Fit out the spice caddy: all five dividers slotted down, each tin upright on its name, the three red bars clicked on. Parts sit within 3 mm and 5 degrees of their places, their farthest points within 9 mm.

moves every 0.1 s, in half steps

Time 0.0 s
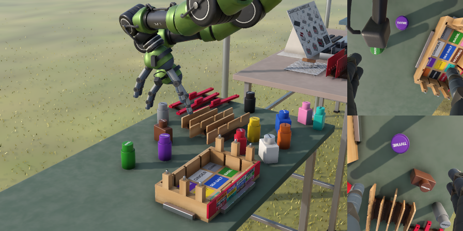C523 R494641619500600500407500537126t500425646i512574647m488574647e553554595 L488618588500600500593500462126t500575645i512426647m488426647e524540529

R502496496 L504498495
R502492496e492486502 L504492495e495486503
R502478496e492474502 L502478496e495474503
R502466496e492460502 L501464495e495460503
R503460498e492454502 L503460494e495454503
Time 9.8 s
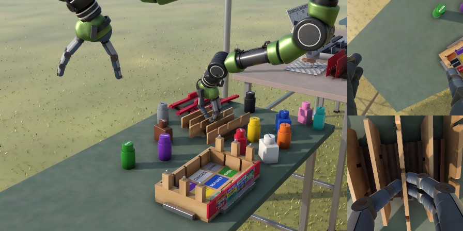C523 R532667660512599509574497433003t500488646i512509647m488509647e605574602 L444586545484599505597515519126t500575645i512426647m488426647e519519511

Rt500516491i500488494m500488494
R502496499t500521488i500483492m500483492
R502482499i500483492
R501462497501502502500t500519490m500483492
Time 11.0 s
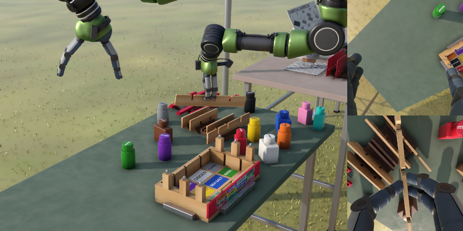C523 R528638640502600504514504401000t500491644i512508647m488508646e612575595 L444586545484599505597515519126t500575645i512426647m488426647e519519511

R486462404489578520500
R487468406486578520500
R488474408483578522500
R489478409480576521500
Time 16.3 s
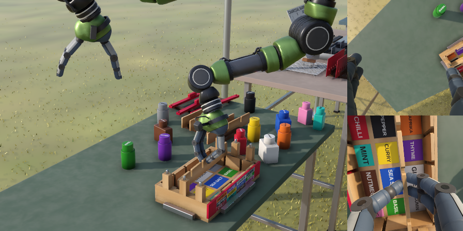C523 R522659562483598493420491559000t500491644i512508646m488508646e599573589 L444586545484599505597515519126t500575645i512426647m488426647e518519511

hold
hold
R503478501
R503460498
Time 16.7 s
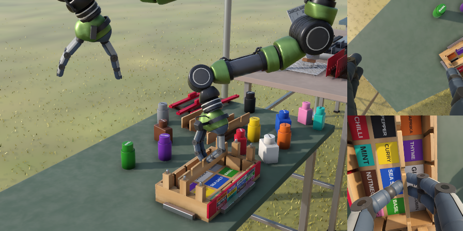C523 R522658563483598493420491559000t500491644i512508646m488508646e599573589 L444586545484599505597515519126t500575645i512426647m488426647e518519511

R509456492
R516468488
R515482489
R510492494t500517492i500481490m500483492
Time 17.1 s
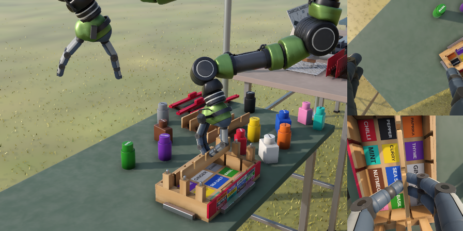C523 R524652561483598492420490559000t500491644i512508646m488508646e603574590 L444586545484599505597515519126t500575645i512426647m488426647e518519511

hold
hold
hold
hold
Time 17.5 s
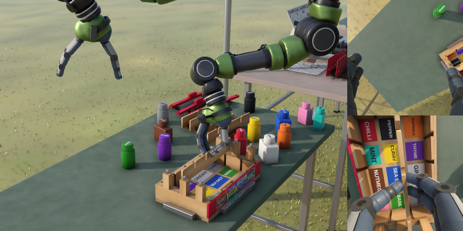C523 R524652561483598492420491559000t500491644i512508646m488508646e603574590 L444586545484599505597515519126t500575645i512426647m488426647e518519511

R493502504498500501500
R485506511497502502500
R485508511495502503500
R492510507495500503500
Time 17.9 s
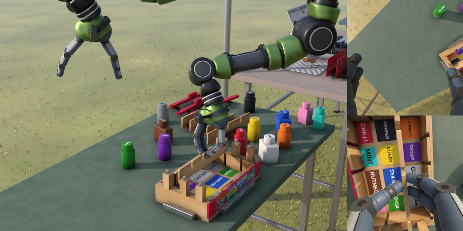C523 R522654562482598490421491560000t500491644i512508646m488508646e601573590 L444586545484599505597515519126t500575645i512426647m488426647e518519511

R499510503496500505500
R504510502
R505510501
R503510501498500501500
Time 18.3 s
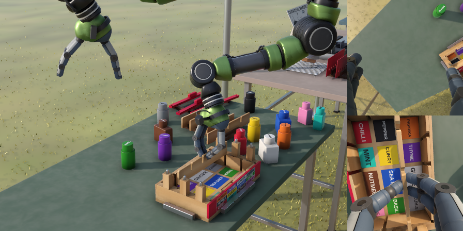C523 R522656563480597489421491560000t500491644i512508646m488508646e602574590 L444586545484599505597515519126t500575645i512426647m488426647e518519511

R502508499
R503504498
R504504500
R506504503502500499500
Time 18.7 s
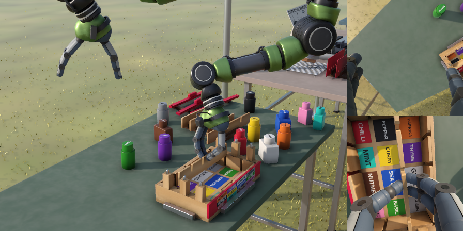C523 R522657563480597488421491560000t500491644i512508646m488508646e601573590 L444586545484599505597515519126t500575645i512426647m488426647e518519511

R503504505503500498500
R502504503505500497500
R502504499505500497500
R504506495
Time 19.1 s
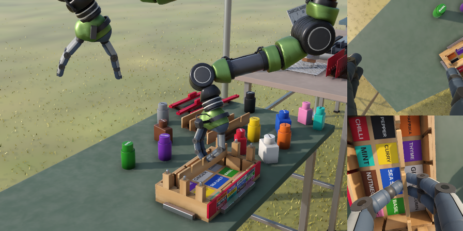C523 R522658563481598491420491560000t500491644i512508646m488508646e600573590 L444586545484599505597515519126t500575645i512426647m488426647e518519511

R503508498503500498500
R502506499
hold
R500500500
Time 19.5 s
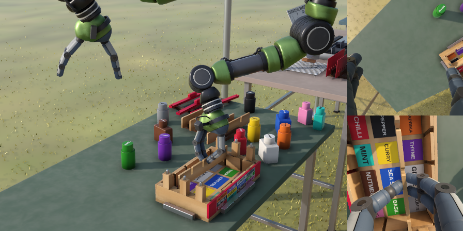C523 R523659563482598492420491560000t500490644i512507646m488508646e599573590 L444586545484599505597515519126t500575645i512426647m488426647e518519511

hold
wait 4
R503500501
hold
hold
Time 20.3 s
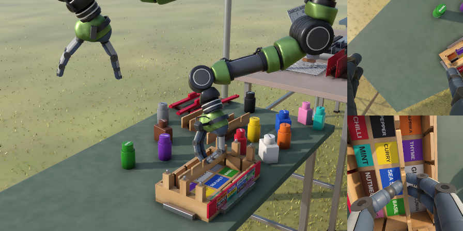C523 R522659563482598492420491560000t500490644i512507646m488508646e599573590 L444586545484599505597515519126t500575645i512426647m488426647e518519511

R504498502
hold
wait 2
R503512501
R502526499
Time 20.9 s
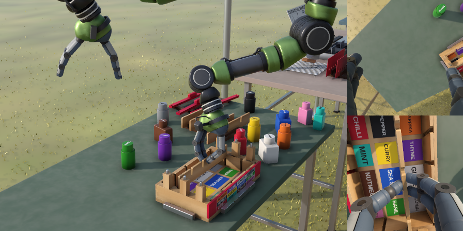C523 R522660563482598492420490560000t500490644i512507646m488508646e599573590 L444586545484599505597515519126t500575645i512426647m488426647e518519511

R502538499
R502540499
R502536499
R502526499500500500500
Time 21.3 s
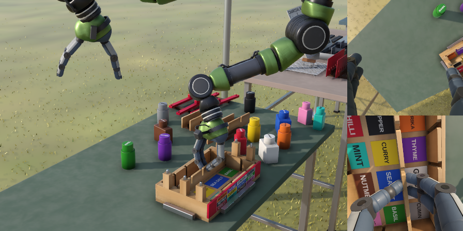C523 R522666563482598492420491560000t500490644i512507646m488508646e596572589 L444586545484599505597515519126t500575645i512426647m488426647e518519511

R502514499
hold
hold
hold
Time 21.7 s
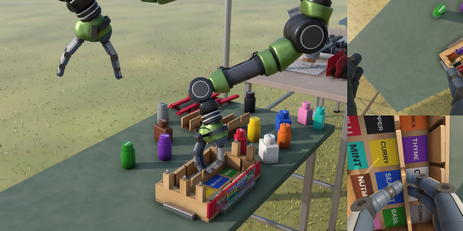C523 R522668563483598492420491560000t500490644i512507646m488508646e594572589 L444586545484599505597515519126t500575645i512426647m488426647e518519511

hold
R503500501t500513494i500486493m500487494
Rt500505498i500495498m500495498
Rt500499500i500501500m500501500
R503496501t500498500i500502500m500502500
R503482501t500497500i500503500m500503500
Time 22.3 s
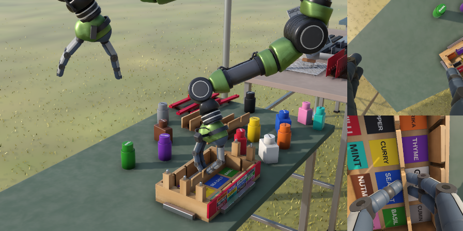C523 R522668563483598492420491560004t500488645i512509647m488509647e595572589 L444586545484599505597515519126t500575645i512426647m488426647e518519511

R504464502498496501500t500496500i500504500m500504500
R507440512498480508500t500495500i500506500m500506500
R512424525496460514500t500497500
R517422545498442520500
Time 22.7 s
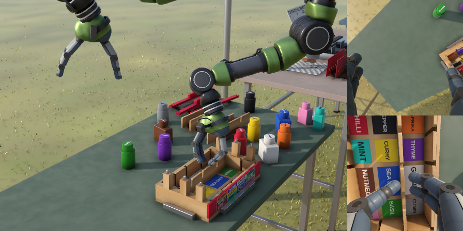C523 R523659565480597489415488552014t500484645i512514646m488515646e601573590 L444586545484599505597515519126t500575645i512426647m488426647e518519511

R524430565501432522500t500499501
R528446576508426521500
R528458579511424519500
R528470579518424515500
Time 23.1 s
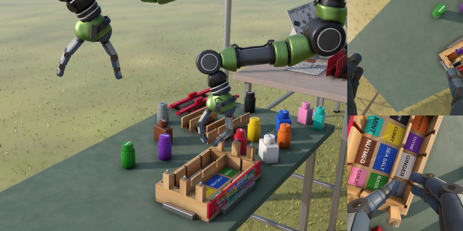C523 R527649576474595481404476512016t500483646i512516646m488516646e610575592 L444586545484599505597515519126t500575645i512426647m488426647e518519511

R527476577522424510500
R526482575525424504500
R525484574528424500500
R524488572529424494500
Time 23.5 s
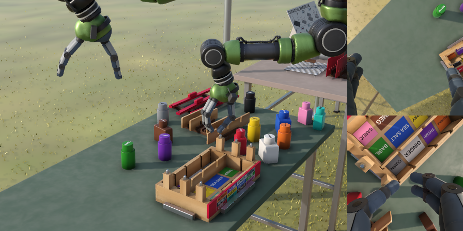C523 R530646588477595481408472471016t500483646i512516646m488516646e614575593 L444586545484599505597515519126t500575645i512426647m488426647e518519511

R523490570530424492500
R522492568529424490500
R522494568527424487500
R522494568526424485500
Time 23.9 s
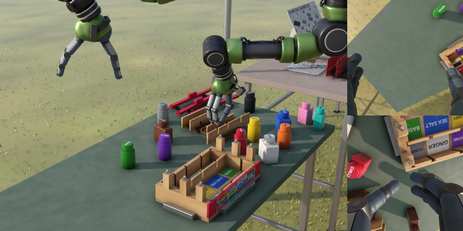C523 R535644602489599490435486426016t500483646i512516646m488516646e615575593 L444586545484599505597515519126t500575645i512426647m488426647e518519511

R524496569523424484500
R524498569520424483500
R524498569519424484500
R524498572517422485500
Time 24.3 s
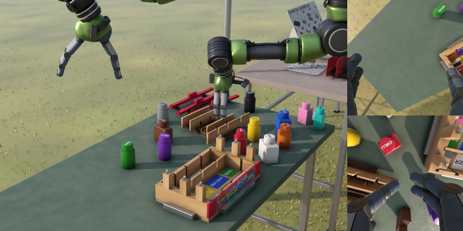C523 R539644615501600500474501403016t500483646i512516646m488516646e619575593 L444586545484599505597515519126t500575645i512426647m488426647e518519511

R526498573515422486500
R528500576514422487500
R529504578512422488500
R530512582508420490500
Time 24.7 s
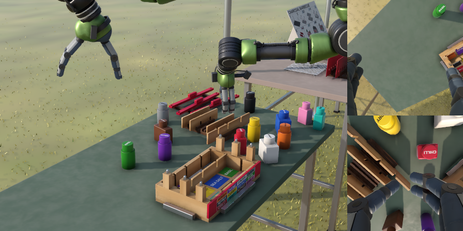C523 R543644628507599510521508403016t500483646i512516646m488516646e628575591 L444586545484599505597515519126t500575645i512426647m488426647e518519511

R531520584507420491500
R532528586503424494500
R530536582502432496500
R524536569501446497500
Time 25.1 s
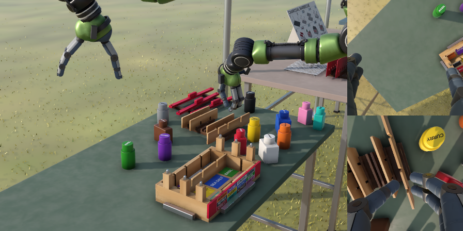C523 R548649643506599515562508422016t500483646i512516646m488516646e633574587 L444586545484599505597515519126t500575645i512426647m488426647e518519511

R520530553500462500500
R512518532500478500500
hold
hold
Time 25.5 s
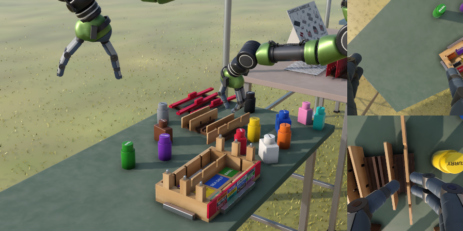C523 R550653650504599515575507434016t500483646i512516646m488516646e631574585 L444586545484599505597515519126t500575645i512426647m488426647e518519511

hold
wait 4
R501498497
hold
hold
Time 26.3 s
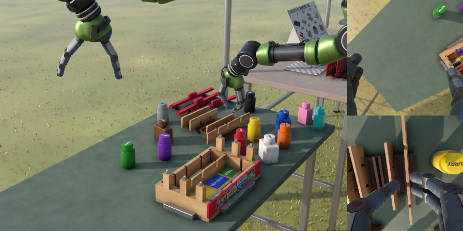C523 R550653650504599516575508434016t500483646i512516646m488516646e631574585 L444586545484599505597515519126t500575645i512426647m488426647e518519511

hold
R503520498t500501500
R504542500i500499500m500499500
R503564501
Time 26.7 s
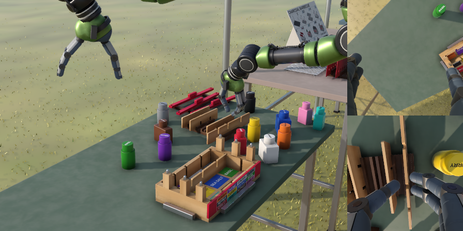C523 R550656650504599515575507434016t500483646i512516646m488516646e631574585 L444586545484599505597515519126t500575645i512426647m488426647e518519511

R501570502
R500560500501500502500
R502542499
R503522498
